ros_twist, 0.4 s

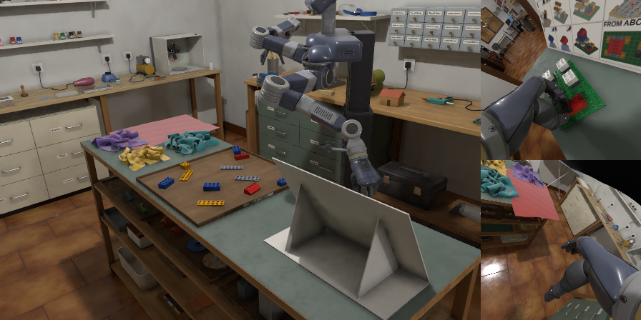R 302 -497 311, 0 0 -100, 100 0 0, 96, tips 15 -12 123, 21 106 124, 4 106 125, -13 107 122, -28 104 102. L -45 658 46, 0 0 -100, 38 -93 0, 26, tips 14 -26 124, 24 -67 125, 7 -67 125, -10 -43 56, -22 -42 51. Base. Camera 171 1853 707, 14 -91 -39, -99 -13 -5

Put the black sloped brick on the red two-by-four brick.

right_twist: {linear: {x: 0.000, y: -0.002, z: -0.001}, angular: {x: 0.00, y: 0.00, z: 0.00}}
right_gripper: {position: 0.096}
right_thumb: {thumb_x: 0.000, thumb_y: 0.000, thumb_z: 0.000}
right_index: {index_x: 0.000, index_y: 0.000, index_z: 0.000}
right_middle: {middle_x: 0.000, middle_y: 0.000, middle_z: 0.000}
right_ring: {ring_x: 0.000, ring_y: 0.000, ring_z: 0.000}
right_little: {little_x: 0.000, little_y: 0.000, little_z: 0.000}
left_twist: {linear: {x: 0.000, y: 0.000, z: -0.018}, angular: {x: 0.00, y: 0.00, z: 0.00}}
left_gripper: {position: 0.011}
left_thumb: {thumb_x: 0.000, thumb_y: 0.000, thumb_z: 0.000}
left_index: {index_x: 0.000, index_y: 0.000, index_z: 0.000}
left_middle: {middle_x: 0.000, middle_y: 0.000, middle_z: 0.000}
left_ring: {ring_x: 0.000, ring_y: 0.000, ring_z: 0.000}
left_little: {little_x: 0.000, little_y: 0.000, little_z: 0.000}
cmd_vel: {linear: {x: 0.000, y: 0.000}, angular: {z: 0.000}}
